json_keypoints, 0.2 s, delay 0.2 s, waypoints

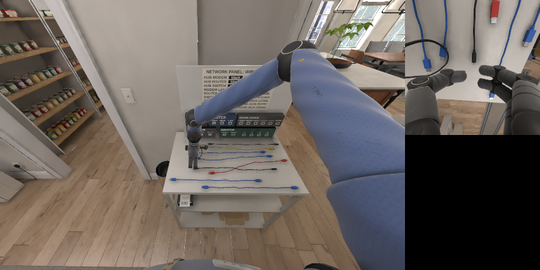R 680 60 76, 0 8 -100, -100 -2 0, 22, tips 0 -23 159, 15 21 160, -15 22 160. Base. Head 0 42. Camera 142 -3 809, 74 0 -67, 0 -100 0
{"arm": {"points": [680.1, 51.3, 196.0, 701.0, 60.8, 76.4, 659.1, 60.0, 76.4], "thumb": [0.0, -22.9, 158.6], "index": [15.2, 21.4, 159.8], "middle": [-15.2, 21.7, 160.0]}, "base": [0.0, 0.0, 0.000], "head": [0.000, 0.734]}

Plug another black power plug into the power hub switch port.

{"arm": {"points": [676.5, 50.2, 184.2, 697.0, 60.5, 64.6, 655.0, 58.2, 64.6], "thumb": [0.0, -23.0, 158.7], "index": [15.2, 21.4, 159.6], "middle": [-15.2, 21.8, 159.9]}, "base": [0.0, 0.6, 0.000], "head": [0.002, 0.733]}
